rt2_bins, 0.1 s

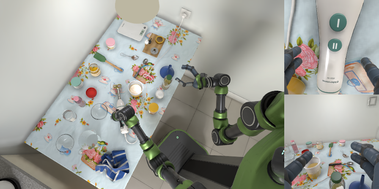R 471 -270 312, 97 24 -8, 25 -97 0, 72, tips 0 -45 145, 12 44 147, -12 44 147. L 597 130 36, 4 -21 -98, 58 80 -15, 111, tips 0 65 146, 12 -64 147, -12 -63 147. Base. Camera 363 231 1264, 19 -24 -95, -73 -68 3

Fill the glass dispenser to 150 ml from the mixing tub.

0 128 128 128 128 128 128 109 128 128 128 128 128 128 128 128 128 128 129 133 128 128 128 30 128 128 128 128 128 128 128 128 128 128 128 128
